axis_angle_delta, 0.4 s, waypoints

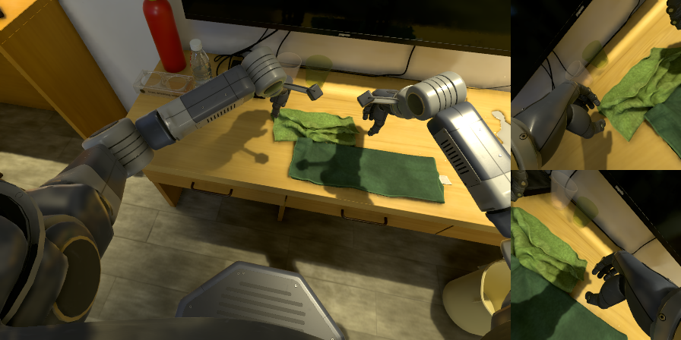R 600 -197 574, 0 -1 -100, 99 14 0, 38, tips 15 21 125, 21 74 126, 4 73 125, -13 75 122, -28 75 110. L 606 50 574, 2 3 -100, -99 17 -1, 30, tips 15 -26 124, 21 -70 125, 4 -72 125, -12 -70 121, -27 -72 109. Camera 99 13 1104, 49 10 -87, 20 -98 0

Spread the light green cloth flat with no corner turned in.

right position: 2.5 1.6 -0.7; rotation: -0.15 -0.54 0.83 1.8; gripper: 1.9; thumb: 0.1 1.6 -0.3; index: 0.0 -1.1 -0.2; middle: 0.0 -0.5 -0.1; ring: 0.0 -0.6 0.0; little: 0.0 -0.4 0.0
left position: 3.3 0.8 -0.7; rotation: -0.12 -0.28 -0.95 1.7; gripper: 2.9; thumb: 0.0 0.0 0.1; index: 0.0 0.0 0.0; middle: 0.0 0.3 -0.1; ring: 0.0 0.0 0.0; little: 0.0 0.1 0.0
